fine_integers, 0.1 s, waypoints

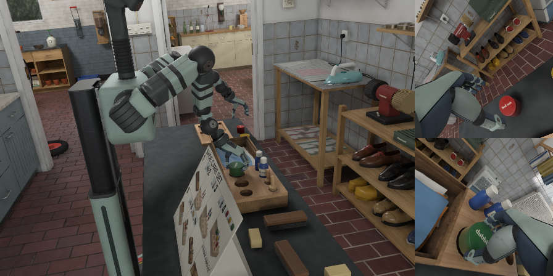R 433 -83 96, 0 1 -100, 94 -34 -1, 53, tips 13 5 105, 18 70 105, 3 71 105, -11 65 103. L 558 495 103, 0 0 -100, -97 -26 0, 72, tips 12 3 104, 18 -82 106, 3 -82 106, -11 -82 103. Base. Camera 251 -1259 728, 6 92 -39, 99 -10 -8
43340,-8342,9553,-25620,-18051,-18,5316,1319,463,10471,1753,7019,10544,316,7058,10515,-1086,6527,10293,55756,49496,10314,24921,-19115,10,7240,1244,320,10432,1793,-8178,10555,292,-8182,10558,-1084,-8193,10259,0,0,0

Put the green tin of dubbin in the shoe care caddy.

43294,-8391,9380,-25622,-18049,-15,3879,1414,2572,10266,1695,5760,10437,372,6282,10352,-1077,6431,10290,55749,49494,10315,24853,-19252,31,7192,1251,211,10434,1787,-8184,10554,298,-8106,10557,-1080,-8213,10256,-39,-39,2
